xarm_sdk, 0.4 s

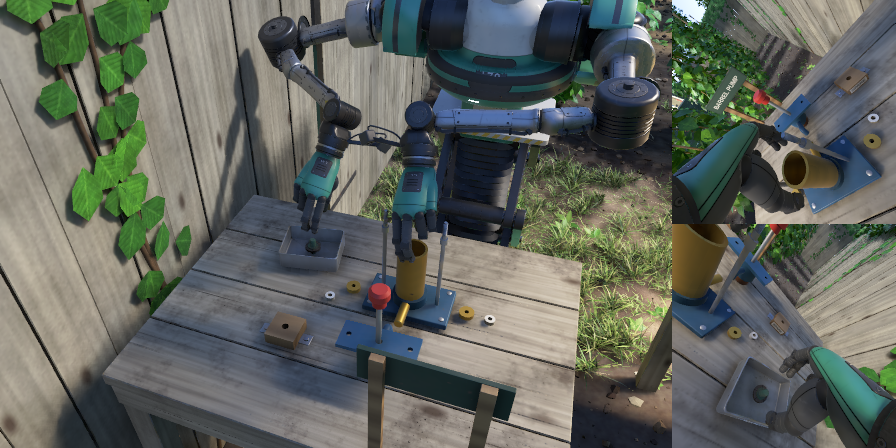R 419 -286 104, -1 -19 -98, 100 1 -1, 58, tips 15 10 124, 24 83 125, 6 83 125, -10 40 66, -22 39 60. L 498 -59 164, -1 19 -98, -100 -1 1, 72, tips 15 -3 125, 23 -90 126, 7 -90 126, -10 -41 65, -22 -39 58. Base. Camera 1278 115 833, -72 -30 -62, -36 93 -3
right.set_servo_cartesian([418.6, -285.6, 104.3, -179.5, 11.2, 90.5])
right.set_gripper_position(517)
right.move_thumb(15.3, 10.1, 124.2)
right.move_index(23.5, 83.4, 125.1)
right.move_middle(6.4, 83.5, 125.2)
right.move_ring(-10.2, 40.5, 65.6)
right.move_little(-21.6, 39.4, 59.6)
left.set_servo_cartesian([497.9, -59.0, 164.3, 179.6, 11.2, -89.7])
left.set_gripper_position(639)
left.move_thumb(14.6, -2.9, 124.5)
left.move_index(23.4, -90.0, 125.8)
left.move_middle(6.7, -90.1, 125.7)
left.move_ring(-10.3, -40.8, 65.1)
left.move_little(-21.9, -39.3, 58.5)
base.move(0.0, 0.0, 0.0)

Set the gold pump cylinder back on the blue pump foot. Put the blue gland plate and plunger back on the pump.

right.set_servo_cartesian([418.5, -285.6, 104.5, -179.6, 11.2, 90.5])
right.set_gripper_position(520)
right.move_index(23.5, 83.6, 125.1)
right.move_ring(-10.2, 40.6, 64.9)
right.move_little(-21.5, 38.8, 59.9)
left.set_servo_cartesian([498.2, -59.0, 232.5, 179.6, 11.3, -89.7])
left.set_gripper_position(640)
left.move_thumb(14.7, -3.1, 124.6)
left.move_index(23.4, -89.9, 125.8)
left.move_middle(6.6, -90.3, 125.7)
left.move_ring(-10.3, -39.8, 66.3)
left.move_little(-21.7, -39.4, 59.3)
base.move(-0.1, 0.0, 0.0)
